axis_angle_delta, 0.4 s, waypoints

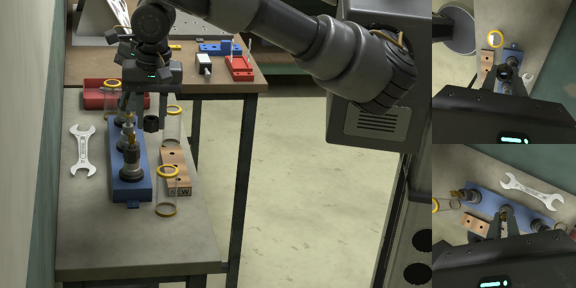R 551 59 145, 20 28 -94, 82 -57 1, 13. L 471 189 177, 0 0 -100, 97 23 0, 29. Base. Camera 210 1352 786, 10 -87 -48, -99 -15 7

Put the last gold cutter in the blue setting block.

right position: 0.0 0.0 -2.1; rotation: 0.53 0.84 0.04 0.6; gripper: 3.4
left position: 0.0 0.0 0.1; gripper: 0.0
base: 0.1 0.0 0.0
